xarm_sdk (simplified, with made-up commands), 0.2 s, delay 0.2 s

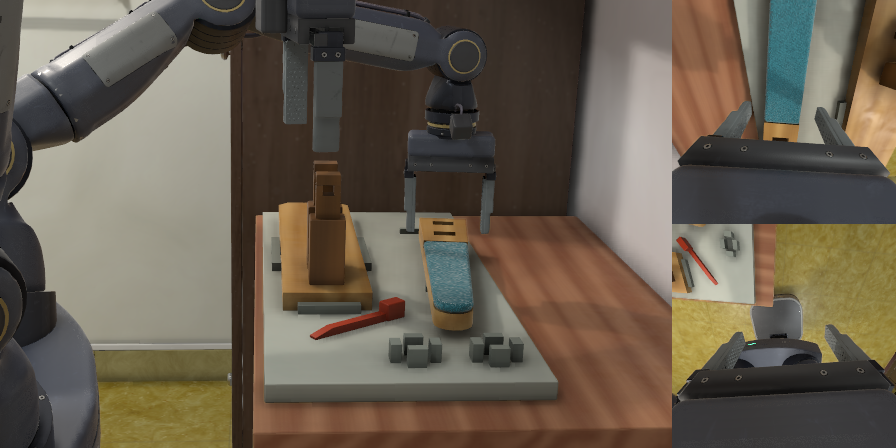R 365 -93 313, 0 0 -100, 0 -100 0, 110. L 647 310 95, 0 -3 -100, -95 30 -1, 87. Camera 170 -962 483, 24 93 -28, 97 -24 2
right.set_servo_cartesian([365.2, -93.1, 312.7, 180.0, 0.1, 0.0])
right.set_gripper_position(850)
left.set_servo_cartesian([646.5, 309.6, 94.5, -179.2, -1.6, -107.6])
left.set_gripper_position(674)

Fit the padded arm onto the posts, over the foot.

right.set_servo_cartesian([365.2, -93.0, 312.7, 180.0, 0.1, -0.1])
left.set_servo_cartesian([646.6, 308.6, 70.4, -179.2, -1.6, -107.6])
